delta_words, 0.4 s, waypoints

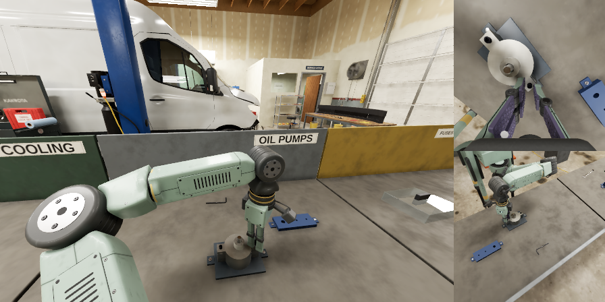R 88 395 319, 0 100 0, 54 0 84, 15. Base. Camera 465, 0 35 94, 100 0 0

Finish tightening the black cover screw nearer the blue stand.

R down 1 close 15 B500500500
